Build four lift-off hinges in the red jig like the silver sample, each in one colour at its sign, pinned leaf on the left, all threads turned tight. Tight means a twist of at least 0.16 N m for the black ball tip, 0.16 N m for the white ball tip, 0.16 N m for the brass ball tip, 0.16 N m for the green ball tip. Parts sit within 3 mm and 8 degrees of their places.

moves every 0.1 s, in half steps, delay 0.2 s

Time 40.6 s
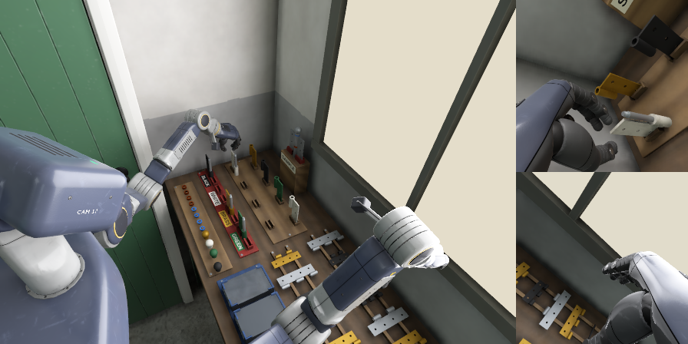C541 R577645339500600500584500554096t515488623i521606624m504606625r487607622l472604602e522660315 L478690505490594532408504460021t515471624i523436625m506435625r490460566l479461559e417666421

hold
hold
L500506497
L498518496
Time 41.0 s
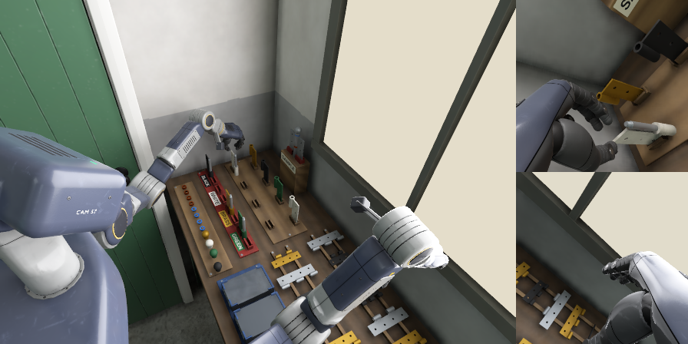C541 R577645339500600500584500554096t515488623i521606624m504606625r487607622l472604602e522660315 L479690506490594533409504460021t515471624i523436625m506435625r490460566l479461559e417666421

L498532496
L500540497
L500536497
L500526497
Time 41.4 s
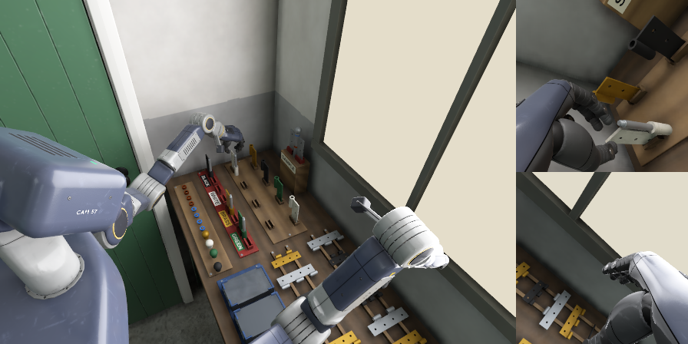C541 R577645338500600500584500554096t515488623i521606624m504606625r487607622l472604602e522660315 L479696506490594533409504460021t515471624i523436625m506435625r490460566l479461559e417669419

L498510496
hold
hold
L500498497t500496500i500504500m500504500
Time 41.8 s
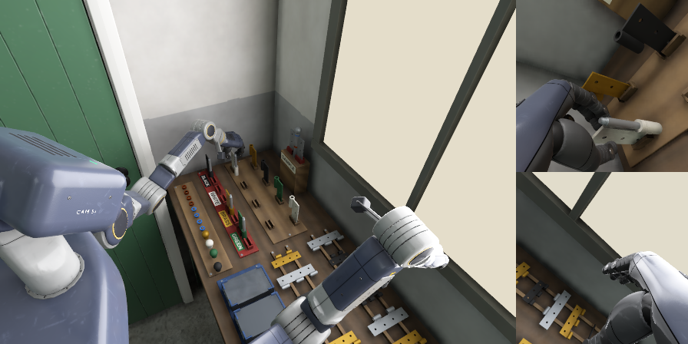C541 R577645339500600500584500554096t515488623i521606624m504606625r487607622l472604602e522660315 L479700506490594533409505460021t515471624i523436625m506435625r490460566l479461559e417670418

Lt500495500i500505500m500505500
Lt500495500i500505500m500505500
Lt500495500i500506500m500505500
Lt500496500i500505500m500505500
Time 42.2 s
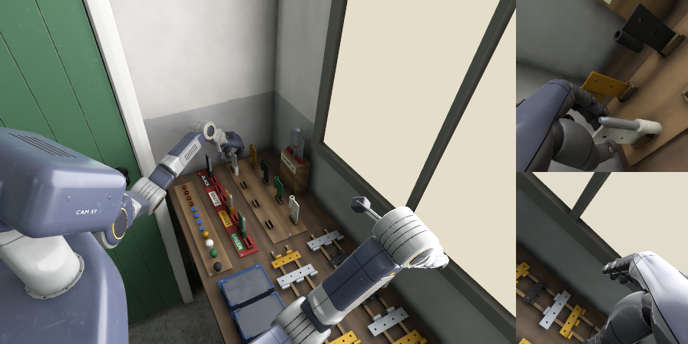C541 R577645339500600500584500554096t515488623i521606624m504606625r487607622l472604602e522660315 L479700506490594533409505460012t515466624i523440626m506440625r490460566l479461559e417670418

Lt500496500i500506500m500505500
Lt500495500i500506500m500505500
Lt500495500i500504500m500505500
Lt500493497i499504497m500503498r500500499
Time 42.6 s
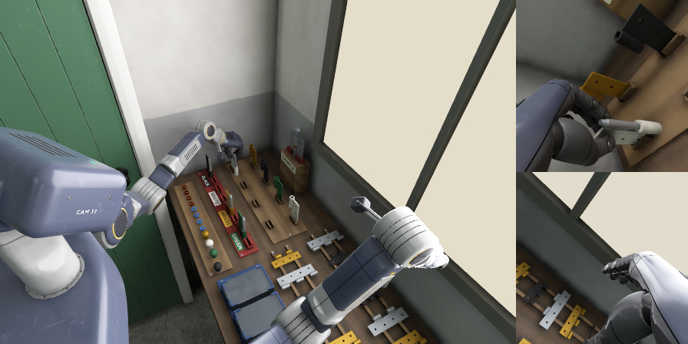C541 R577645339500600500584500554096t515488623i521606624m504606625r487607622l472604602e522660315 L479700506490594533409505460003t515463625i524445626m506445625r490460566l479461559e417670418

Lt501486494i498507496m499505496r500500497l500499498
Lt502479491i498510495m499508495l501500497
Lt502481492i498510496r500500497l501499497
Lr500500497l501499498
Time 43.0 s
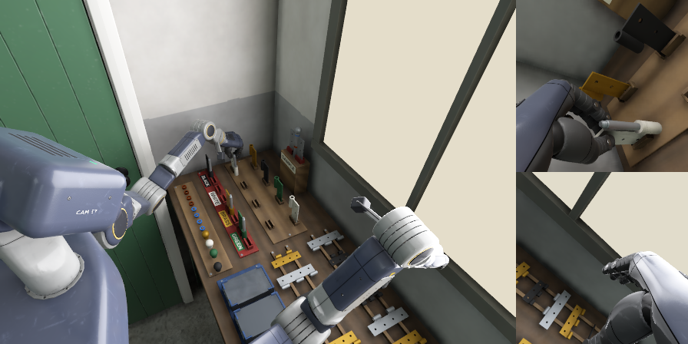C541 R577645339500600500584500554096t515488623i521606624m504606625r487607622l472604602e522660315 L479700506490594533409504460000t515461624i524447625m506446625r490460564l479461557e417670418

Lr500500497l501499498
Lr500500497l500500498
hold
Li497511496r500499497l500500498
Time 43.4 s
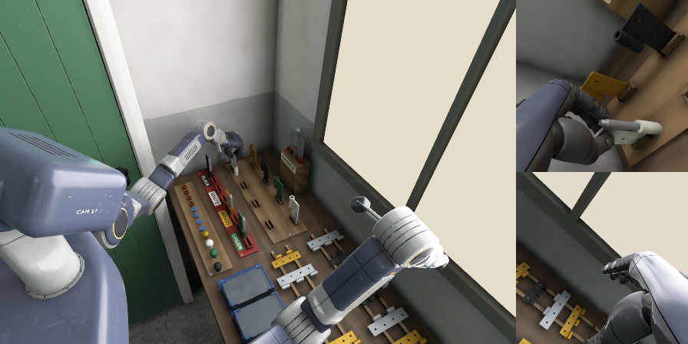C541 R577645339500600500584500554096t515488623i521606624m504606625r487607622l472604602e522660315 L479700506490594533409505460000t515460624i524447625m506446625r490460560l479460554e417670418

hold
hold
Lr500499498l500499498
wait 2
L498482496r500498499l500499500
L498468496
L500452497
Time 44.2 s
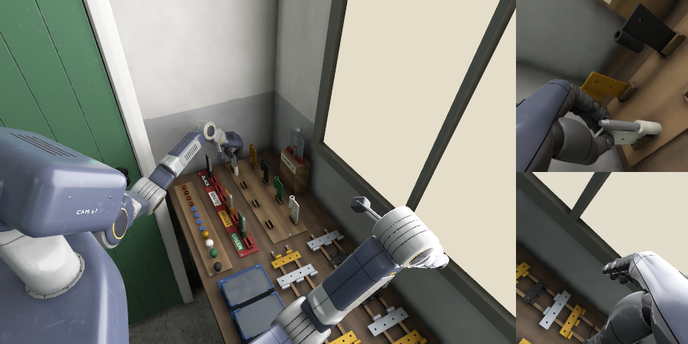C541 R577645339500600500584500554096t515488623i521606624m504606625r487607622l472604602e522660315 L479700506490594533409504460000t515461624i524447626m506447625r490459556l478459551e417670418

L499446494
L495446486
L489450474
L479466451e473514489
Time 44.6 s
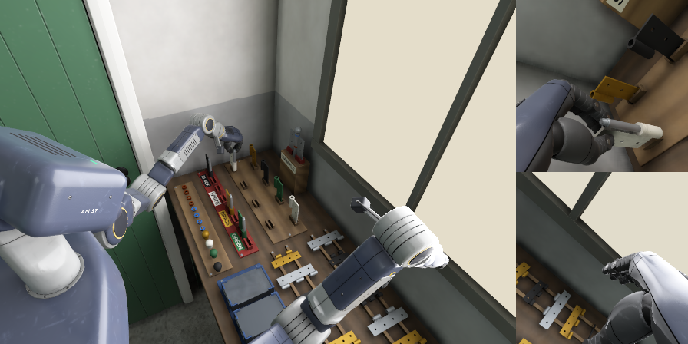C541 R577645339500600500584500554096t515488623i521606624m504606625r487607622l472604602e522660315 L478689505490594533409505460000t515461624i524447626m506447625r490457556l478458551e417667420

L467486427
L462510414
L462522411
L462524414
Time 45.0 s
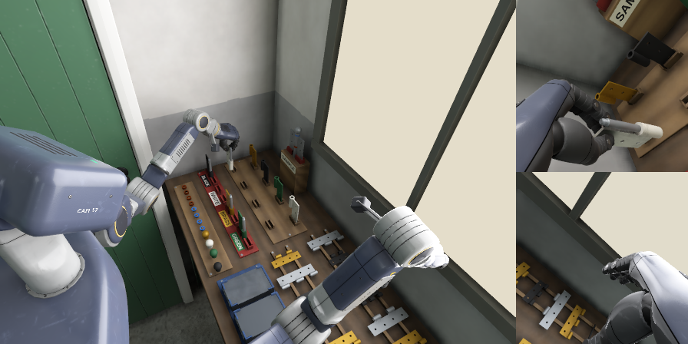C541 R577645339500600500584500554096t515488623i521606624m504606625r487607622l472604602e522660315 L472686491490594534409505460000t515461624i524447626m506447625r490457556l478458551e409675414

L465518421
L473510439
L485504461
L492502481
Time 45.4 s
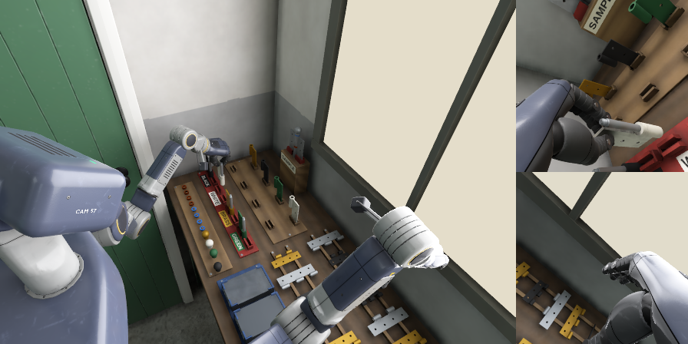C541 R577645338500600500584500554096t515488623i521606624m504606625r487607622l472604602e522660315 L466690477490594534409505460000t515461624i524447626m506447625r490457556l478458551e405686402

hold
hold
hold
hold
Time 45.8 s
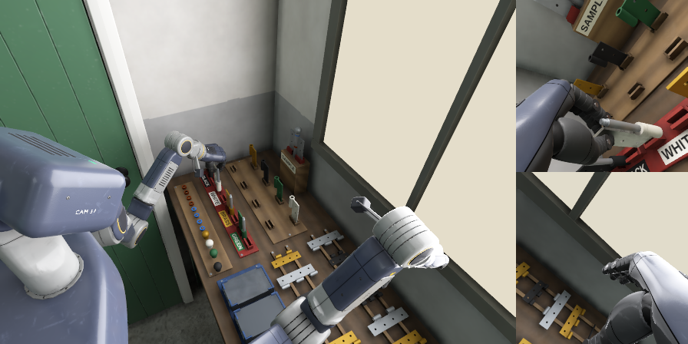C541 R577645339500600500584500554096t515488623i521606624m504606625r487607622l472604602e522660315 L465691473490594533409505460000t515461624i524447626m506447625r490457556l478458551e404687400

hold
L504500495
L509506494500498500500
L509514494
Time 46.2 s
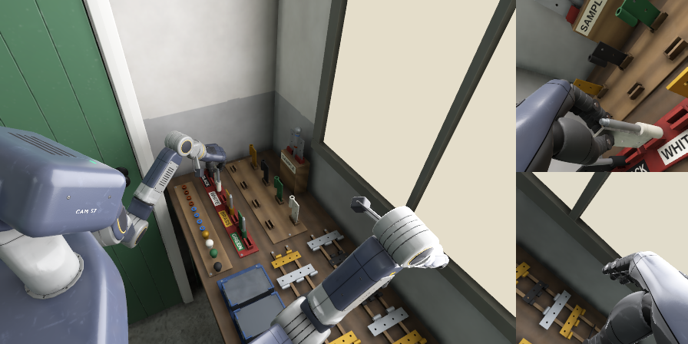C541 R577645339500600500584500554096t515488623i521606624m504606625r487607622l472604602e522660315 L465691473490594533409505460000t515461624i524447626m506447625r490457556l478458551e404687400

L504518495
L497522498498500499500
L494524501498500496500t503482493i497511495
L494522501498500493500
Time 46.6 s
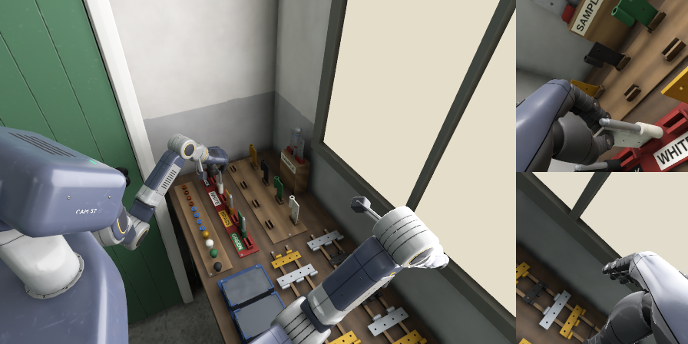C541 R577645339500600500584500554096t515488623i521606624m504606625r487607622l472604602e522660315 L466695473490594533409504459000t515461624i524447626m506447625r490457556l478458551e405689398

L493514500499500494500
L494506498
hold
hold
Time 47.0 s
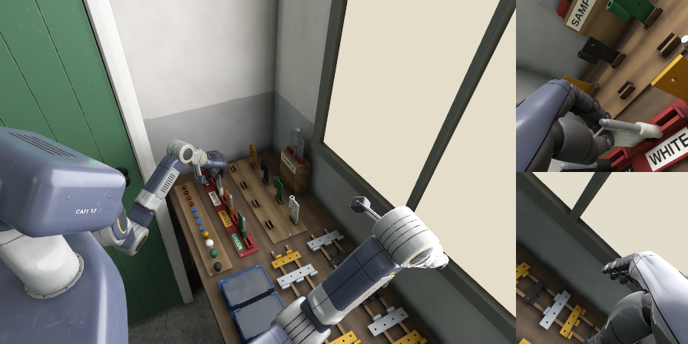C541 R577645339500600500584500554096t515488623i521606624m504606625r487607622l472604602e522660315 L465700474493595531409507459000t516461624i524447625m506447625r490457556l478458551e405691395

L500498497t502486495i497509497m500506497
Lt501495499i499503499m500502499
Lt500501500i500499500m500499500
Lt500502500i501498500m500498500
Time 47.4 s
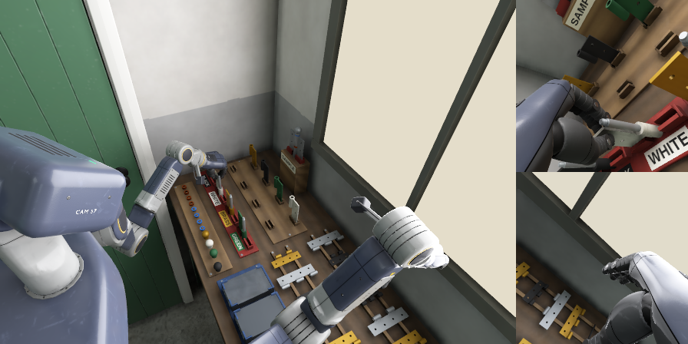C541 R577645338500600500584500554096t515488623i521606624m504606625r487607622l472604602e522660315 L465700474493595532409507459000t515461624i524447626m507446625r490457556l478458551e405691395

Lt500503500i500497500m500497500
Lt500504500i500496500m500496500
Lt500507500i500491500m500492500r500502504l501502502
Lm500493500l500501503
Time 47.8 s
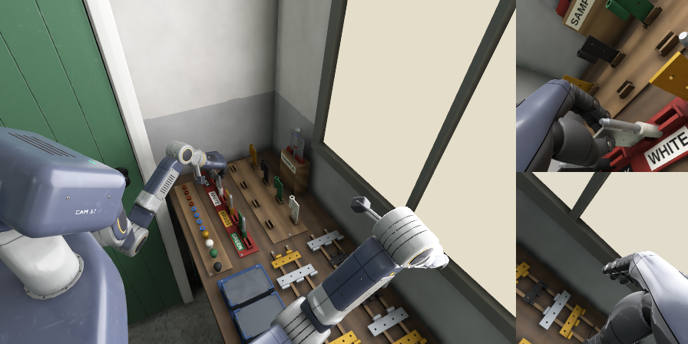C541 R577645339500600500584500554096t515488623i521606624m504606625r487607622l472604602e522660315 L465700474493595531409507459007t515465624i524443626m506443625r490457556l478458551e405691395

Lm500495500r500502507l501502505
Lt500502500l500501503
hold
Lr500500502l500500502
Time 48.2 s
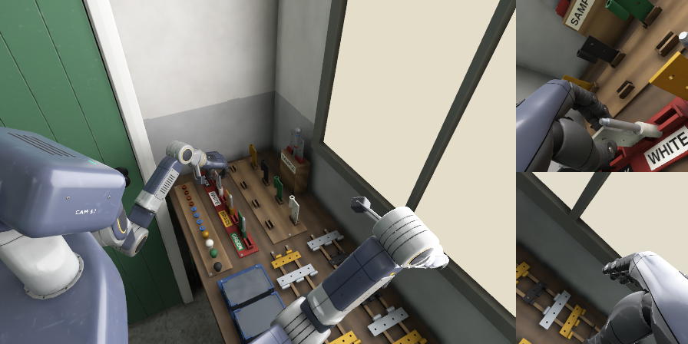C541 R577645338500600500584500554096t515488623i521606624m504606625r487607622l472604602e522660315 L465700474493595531409507459020t515471624i524436626m507436625r490460563l478461556e405691395

Lr500500502
hold
Lr500500502l500500502
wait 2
Ll501500501
hold
L498500499
hold
L500498497
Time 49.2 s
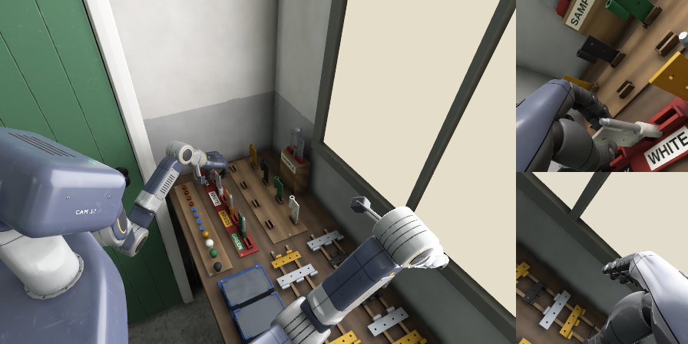C541 R577645338500600500584500554096t515488623i521606624m504606625r487607622l472604602e522660315 L465700474493595531409507459020t515471624i524436626m507436625r490460566l479461560e405691395

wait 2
L500484497
L500468497e494486521
L500446497
L498432499
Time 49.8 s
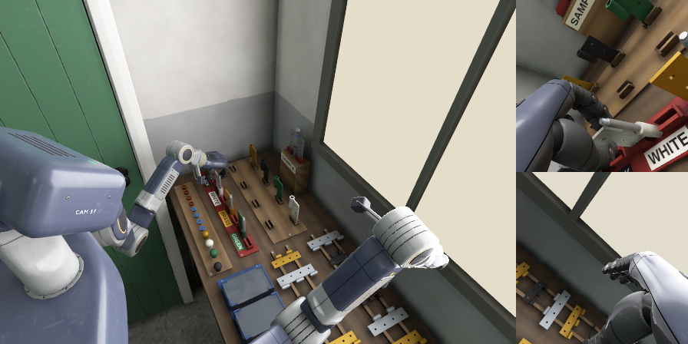C541 R577645338500600500584500554096t515488623i521606624m504606625r487607622l472604602e522660315 L465698474493595531409507459020t515471624i524436626m507436625r490460566l479461560e404689397

L500440497
L500458497
L500478497
L500492497
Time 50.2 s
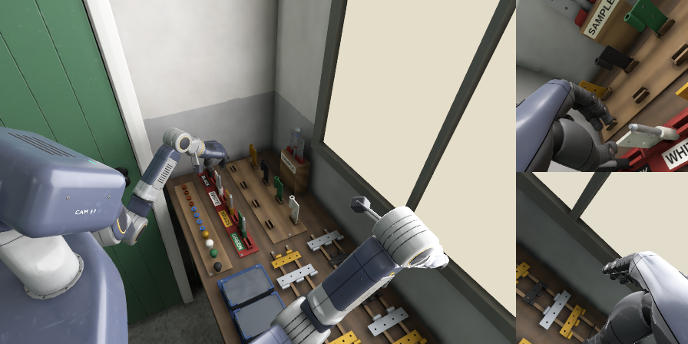C541 R577645339500600500584500554096t515488623i521606624m504606625r487607622l472604602e522660315 L465685474493595531409507459020t515471624i524436626m507436625r490460566l479461560e404685404

hold
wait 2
Lt499504501i499494501m499503498
Lt499517502i497480502m499515486
Lt500531501i495469500m499520468
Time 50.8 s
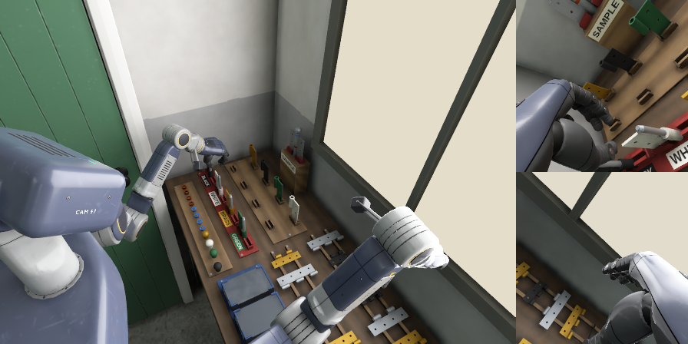C541 R577645339500600500584500554096t515488623i521606624m504606625r487607622l472604602e522660315 L465685474493595531409507459022t515472625i524434626m506436625r490460566l479461560e404684404

Lt501533498i493469497m500514461
Lt501525496i494479496m501505467
Lt500513497m501500483
Lm500500492
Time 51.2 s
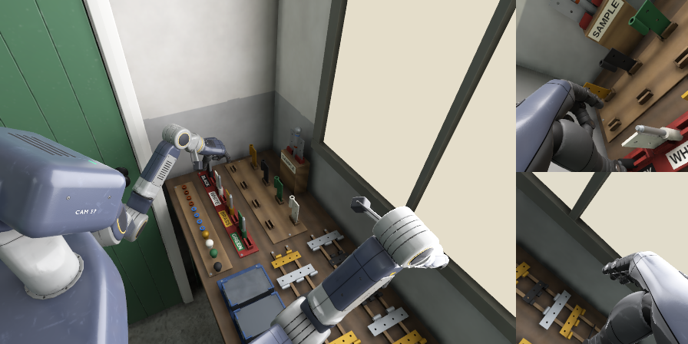C541 R577645339500600500584500554096t515488623i521606624m504606625r487607622l472604602e522660315 L465685474493595531409507459065t515507624i517398625m506456582r490460566l479461560e404684404

hold
hold
L488498499498494499500t500492501i499508501
L474498501497486498500t500484501i499516500
L455498503492476497500t500485499i500515497
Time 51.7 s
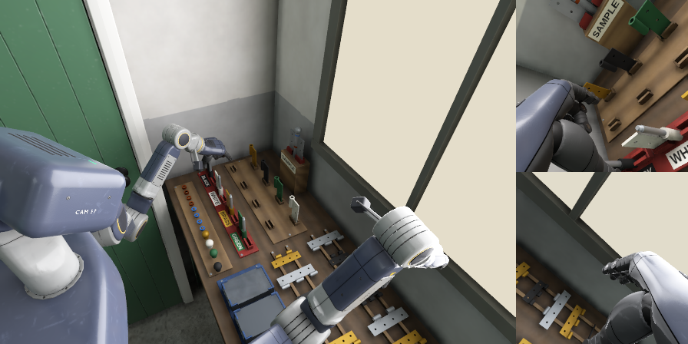C541 R577645339500600500584500554096t515488623i521606624m504606625r487607622l472604602e522660315 L464685474493595531410507457069t515510623i515397624m506456574r490460566l479461560e404684404

L438498506491466496500t500488493i500513488
L431506508490462493500t501488487i501512484
L433516509490460493500t501490485i501511487
L437532510490456493500t501489489i501510494
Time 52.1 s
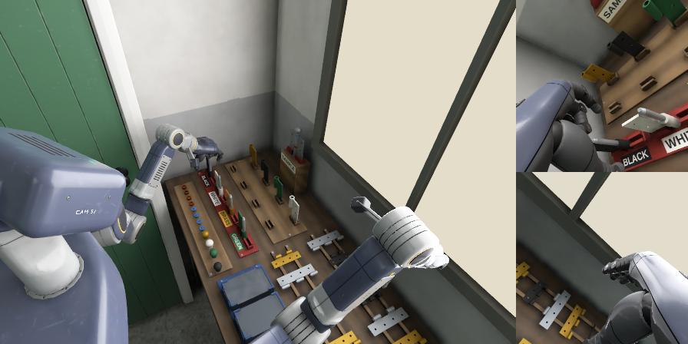C541 R577645338500600500584500554096t515488623i521606624m504606625r487607622l472604602e522660315 L452686475491597523422507438038t516490617i515419613m506456574r490460566l479461560e402686401

L444544511490454493500t500491496i500502500e496520469
L452558511492454491500t500497498i500501499m500500499r500500498l500500499
L456564512493454490500t500498499i500504500m501500500r499500500l500501500
L459568511494454488500t501498499i501505500
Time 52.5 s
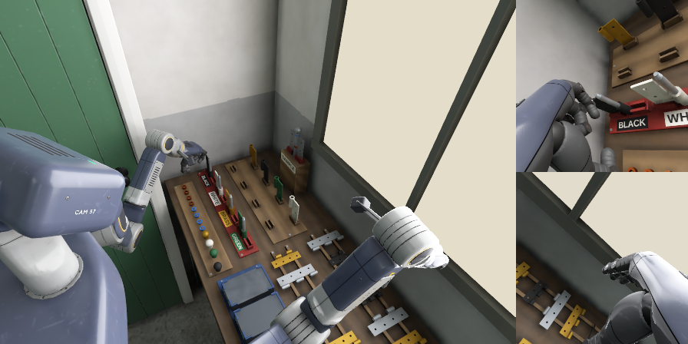C541 R577645339500600500584500554096t515488623i521606624m504606625r487607622l472604602e522660315 L440695478491599512448506415023t516479607i516426608m506456574r490460566l479461560e401691394

L459568511496456489500m500500501
L463564509497460490500t500497500i500501500
L467558507497464490500t500499499i500502499m500501500r500500499l500499499
L475544506498472493500t500497499i501504498m500500497r500500497l501500498
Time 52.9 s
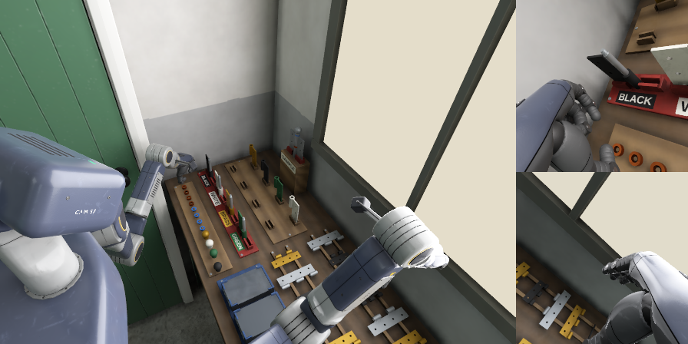C541 R577645338500600500584500554096t515488623i521606624m504606625r487607622l472604602e522660315 L432709480496600507476506403019t517478606i517431608m506456574r490460566l479461560e404695386

L483528502501482496500t500501500i500501500m500500499r501500500l501500500
L493510500501492498500t500499501i500498501m500500501r500500501l500500501
hold
L500496497500500500500
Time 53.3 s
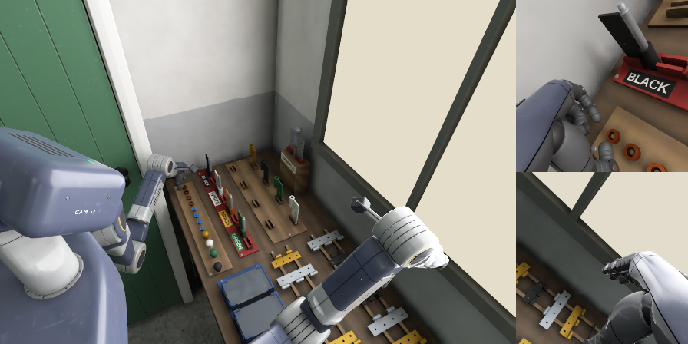C541 R577645339500600500584500554096t515488623i521606624m504606625r487607622l472604602e522660315 L428718481501600505494505400017t517476606i517432607m506456573r490460566l479461559e406697383

L500498497
L498500499
L500510497
L501520496
L501526496
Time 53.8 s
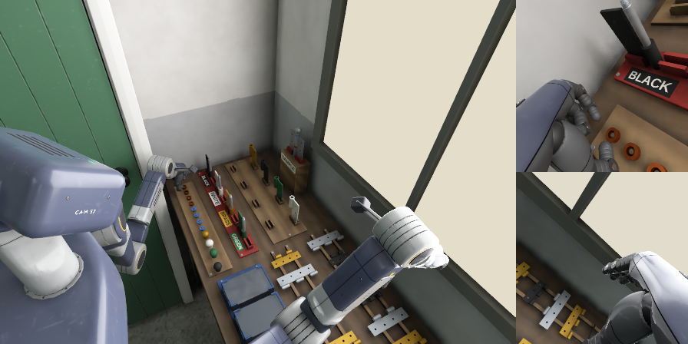C541 R577645339500600500584500554096t515488623i521606624m504606625r487607622l472604602e522660315 L428719481501600505494505400016t517475607i517431608m506457574r490460566l478461560e406697382

L501524498
L500514497
L500504497
hold
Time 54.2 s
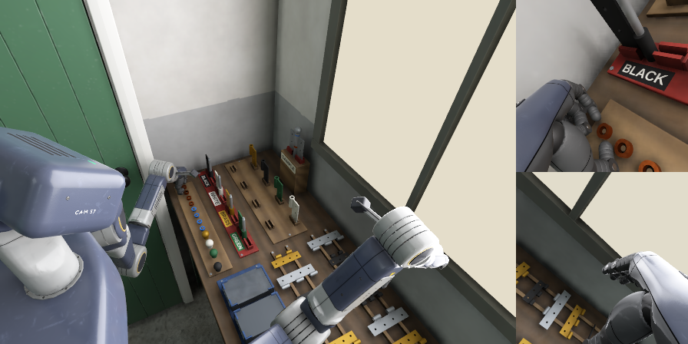C541 R577645338500600500584500554096t515488623i521606624m504606625r487607622l472604602e522660315 L428723481500600505494505400016t517475607i517431608m506457574r490460566l478461560e406698381

Lt501496500i500504500
Lt500495500i500505500
Li500505500
Lt500498500i500505500
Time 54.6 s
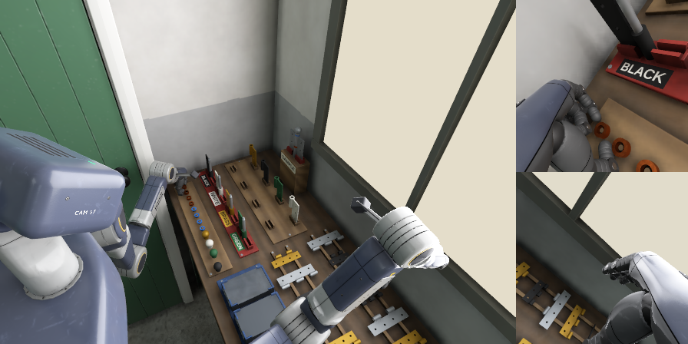C541 R577645338500600500584500554096t515488623i521606624m504606625r487607622l472604602e522660315 L428724481500600505494505400010t517471606i517435608m506457574r490460566l478461560e406698381

Li501505500
Lt501499500i501505500
Lt500497500i500501499
Lt500496500
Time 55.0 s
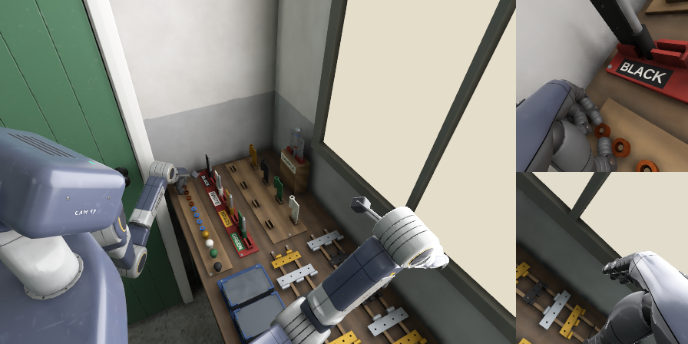C541 R577645338500600500584500554096t515488623i521606624m504606625r487607622l472604602e522660315 L428724481500600505494505400007t517470606i518439608m506457574r490460566l478461560e406698381

Lt500499499i500503498m500500499r500500499l501500499
Lt501498499i501506498m500500497r500500497l501500497
hold
Lm500500497r500500497l501500497
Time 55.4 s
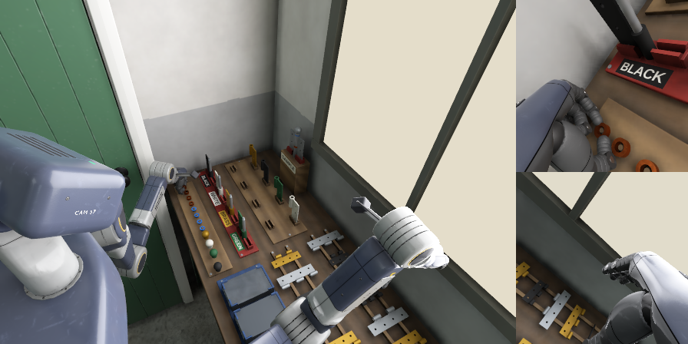C541 R577645338500600500584500554096t515488623i521606624m504606625r487607622l472604602e522660315 L428724481500600505494505400006t517468606i518439608m506457573r490460565l479461559e406698381

Lm500500497r500500497l501500497
Lm500500497
Lm500500497r500500497l500500498
hold
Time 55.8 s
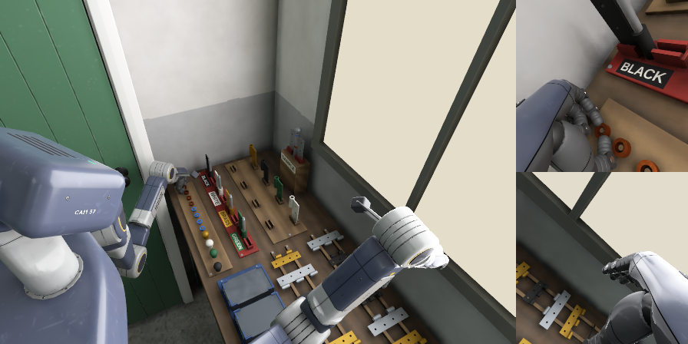C541 R577645338500600500584500554096t515488623i521606624m504606625r487607622l472604602e522660315 L428724481500600505494505400005t518468606i518440608m506456568r490460561l479461555e406698381

Lm500500497r500499498l500499498
L500498497
L500492497
L500482497t500498498m500499499r500499499l500499499
L500468497
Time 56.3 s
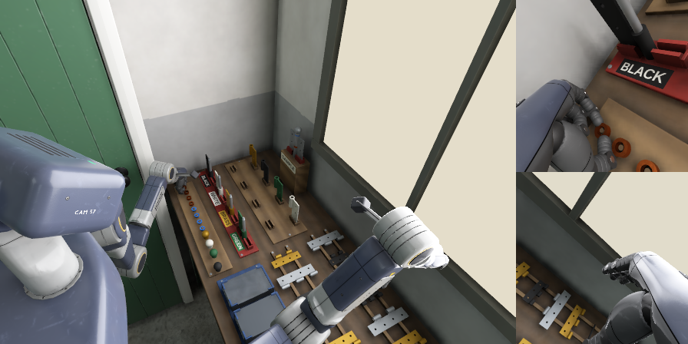C541 R577645339500600500584500554096t515488623i521606624m504606625r487607622l472604602e522660315 L428724481500600505494505400005t518468606i518440608m506456566r490460559l479460553e406698381

L501456498e490492520
L509440502500508500500r500499499
L518428506500516500500
L530424510500526500500
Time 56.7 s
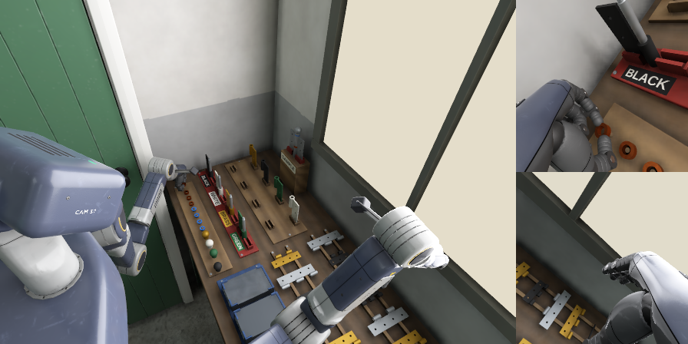C541 R577645338500600500584500554096t515488623i521606624m504606625r487607622l472604602e522660315 L429716481501600505494505400006t518468606i518440608m506456565r490459558l478459552e405696385

L539428515500532500500
L544430515500536500500
L545434517500538500500
L547446521501538498500
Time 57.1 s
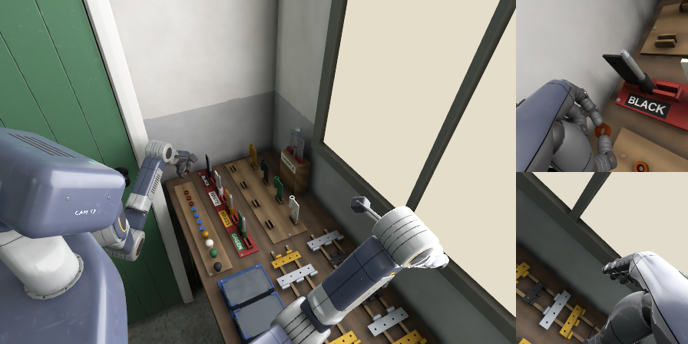C541 R577645339500600500584500554096t515488623i521606624m504606625r487607622l472604602e522660315 L436701484501600505473505404006t518468606i518440608m506456565r490458557l478459552e403690396

L553462525501536498500
L558480529500534500500e508458549
L558492529500530500500
L544498521501522498500
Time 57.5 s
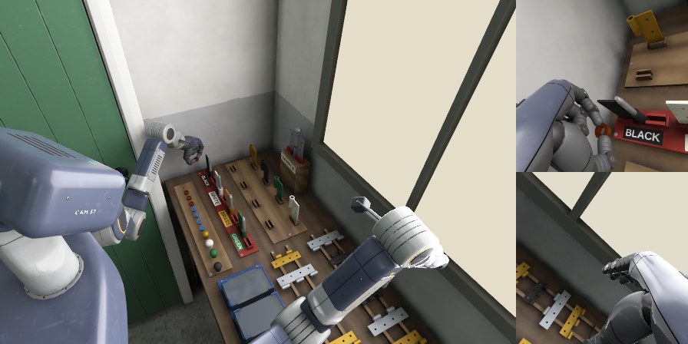C541 R577645338500600500584500554096t515488623i521606624m504606625r487607622l472604602e522660315 L447691490503600504448505415006t518468606i518440608m506456565r490458557l478459552e404681408

L526498512501514498500
L510498503
hold
L500498497
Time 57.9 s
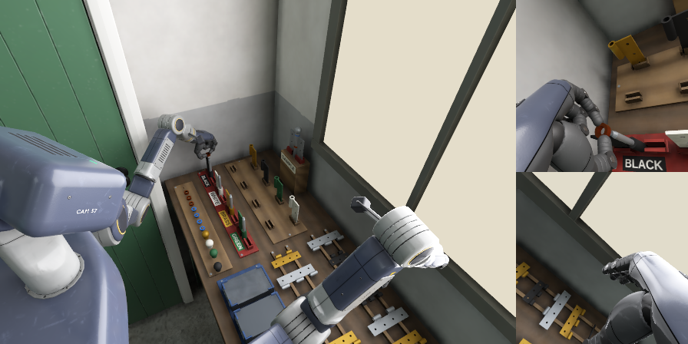C541 R577645339500600500584500554096t515488623i521606624m504606625r487607622l472604602e522660315 L455691495503600504436505424006t518468606i518440608m506456565r490458557l478459552e406676412

hold
L500500497
L498506499
L498512499t499498498
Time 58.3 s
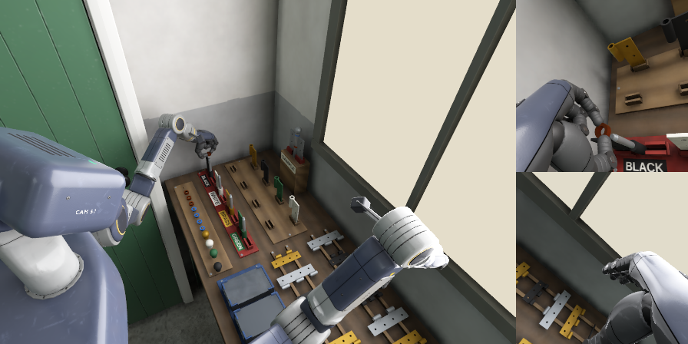C541 R577645339500600500584500554096t515488623i521606624m504606625r487607622l472604602e522660315 L455691495503600504436505424006t518468606i518440608m506456565r490458557l478459552e406677412

L498520499
L497524498
L498522499
L500518497
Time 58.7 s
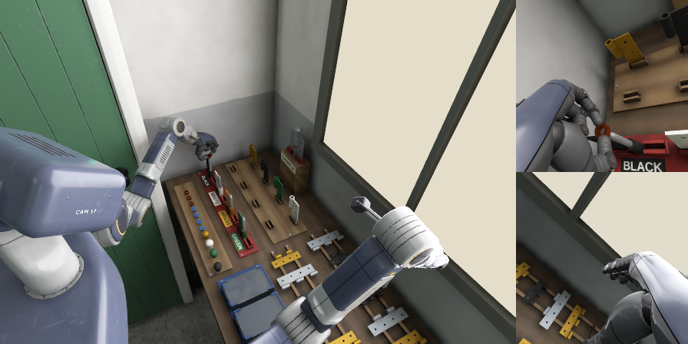C541 R577645339500600500584500554096t515488623i521606624m504606625r487607622l472604602e522660315 L455696495503600504436505424006t518468606i518439608m506456565r490458557l478459552e406678411

L500520497
L500524497
L500522497
L500516497t499498499i501504499
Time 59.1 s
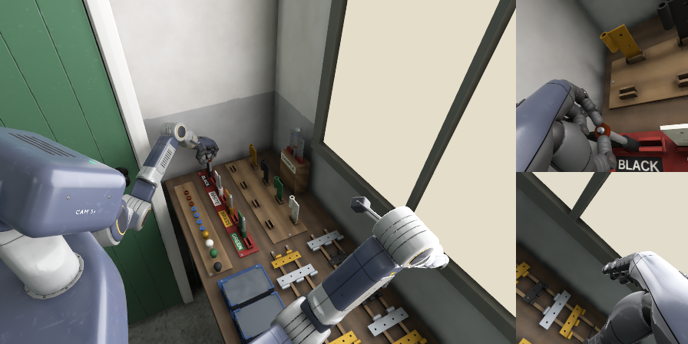C541 R577645338500600500584500554096t515488623i521606624m504606625r487607622l472604602e522660315 L455700495503600504436505424006t518468606i518439608m506456565r490458557l478459552e407680409

L500508497t500499500i500501500
Lt500501500i500499500
Lt501503500i500498500
Lt500504501i499497499
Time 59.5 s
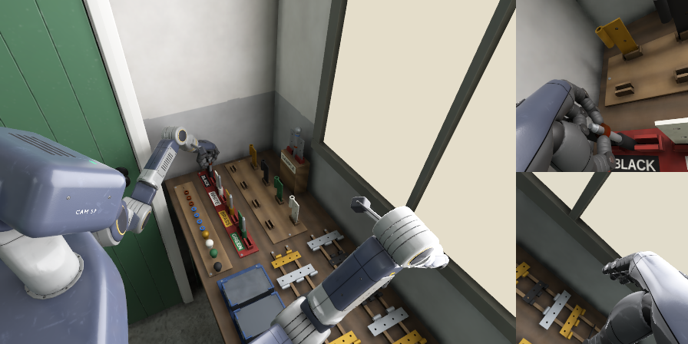C541 R577645339500600500584500554096t515488623i521606624m504606625r487607622l472604602e522660315 L455703495503600504436505424006t517468606i518438609m506456565r490458557l478459552e407681408

Lt500505500i500496499
Lt500502500i500496500m500501504r500501504l500501503
Li500497500m500500506
Lm500501507
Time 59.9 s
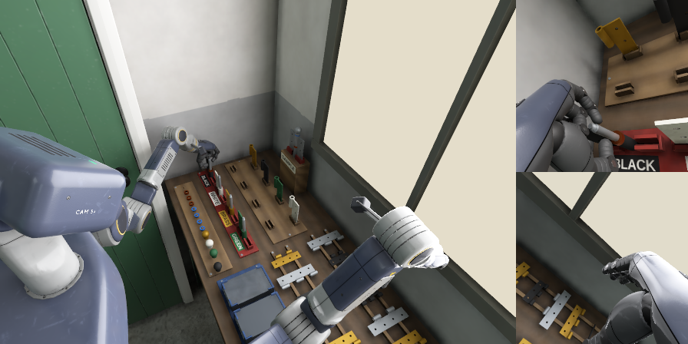C541 R577645339500600500584500554096t515488623i521606624m504606625r487607622l472604602e522660315 L455703495503600504436505424013t518473607i518434608m506456567r490459559l478460554e407681408

Lm500500505r500500502l501502503
Lm500500503r500500502l501502503
hold
Lm500500501r500500502l500500502
